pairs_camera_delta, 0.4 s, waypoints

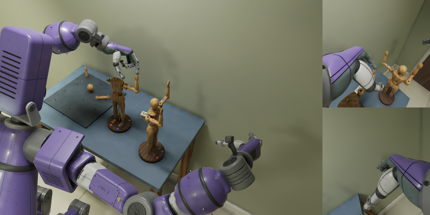R 244 105 948, -25 -17 95, 96 -15 23, 96, tips 15 -12 123, 21 106 124, 4 106 125, -13 107 122. L -123 -133 1129, 29 94 17, -85 33 -40, 29, tips 15 -17 124, 15 -77 125, 7 -44 75, -10 -40 66. Base. Camera 1094, 6 -70 -71

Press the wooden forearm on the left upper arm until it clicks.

R: position x=+0 y=+0 z=+0 index index_x=+0 index_y=+0 index_z=+0 ring ring_x=+0 ring_y=+0 ring_z=+0 | L: position x=-1 y=+7 z=+9 grip=+1 thumb thumb_x=+0 thumb_y=+1 thumb_z=+1 index index_x=+0 index_y=+0 index_z=+0 middle middle_x=+0 middle_y=+0 middle_z=+0 ring ring_x=+0 ring_y=+1 ring_z=-1 | base forward=+0 left=+0 turn_left=+0.0
